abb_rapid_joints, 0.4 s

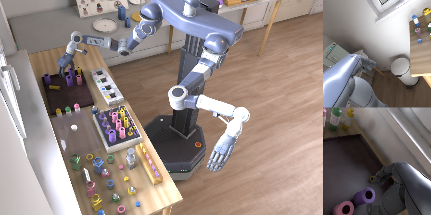R joints 76 40 -36 72 47 -76 -39, 448 -559 99, 0 0 -100, 100 -3 0, 48, tips 15 15 124, 24 78 126, 6 78 126, -10 40 66, -21 39 60. L joints 6 78 84 96 -29 -98 -88, 455 510 242, 20 2 -98, -97 -10 -20, 96, tips 15 12 123, 21 -106 124, 4 -106 125, -13 -107 122, -28 -104 102. Torso joints 589. Base. Camera 1263 762 1442, -55 -39 -74, -64 77 7
T_ROB_R: MoveAbsJ [76.5,40.4,-36.2,72.0,46.6,-76.0,-38.9], vmax, fine, tool0;
T_ROB_R: g_MoveTo 48.1;
T_ROB_R: Set_thumb [14.9,15.1,124.3];
T_ROB_R: Set_index [23.7,78.0,125.8];
T_ROB_R: Set_middle [6.4,78.4,125.6];
T_ROB_R: Set_ring [-9.7,40.2,65.8];
T_ROB_R: Set_little [-21.5,39.2,59.5];
T_ROB_L: MoveAbsJ [6.1,77.6,84.2,95.8,-28.9,-98.2,-87.9], vmax, fine, tool0;
T_ROB_L: g_MoveTo 96.0;
T_ROB_L: Set_thumb [15.1,12.0,123.1];
T_ROB_L: Set_index [21.1,-105.7,124.2];
T_ROB_L: Set_middle [4.0,-106.2,125.3];
T_ROB_L: Set_ring [-12.5,-106.9,121.5];
T_ROB_L: Set_little [-28.1,-104.4,102.2];
Set_torso [589.0];
Set_base [0.0,0.0,0.0];

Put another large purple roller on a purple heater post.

T_ROB_R: MoveAbsJ [76.2,38.4,-36.3,69.3,46.1,-72.5,-41.6], vmax, fine, tool0;
T_ROB_R: g_MoveTo 48.3;
T_ROB_R: Set_thumb [15.0,14.9,124.2];
T_ROB_R: Set_index [23.7,78.1,125.7];
T_ROB_R: Set_middle [6.3,78.5,125.6];
T_ROB_R: Set_ring [-9.8,40.2,65.2];
T_ROB_R: Set_little [-21.3,39.1,59.7];
